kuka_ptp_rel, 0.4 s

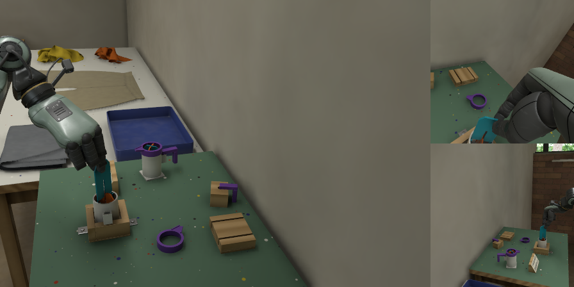R joints -24 1 121 -46 -110 87, 505 21 174, 27 -1 -96, 18 -98 6, 0, tips 20 47 148, 23 63 150, 8 54 76, -13 51 68. Torso joints 776. Base. Camera 251 -673 597, 57 69 -45, 79 -61 5

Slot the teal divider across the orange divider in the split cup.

PTP_REL {A1 0.22, A2 -0.27, A3 -0.63, A4 0.30, A5 0.76, A6 0.55}
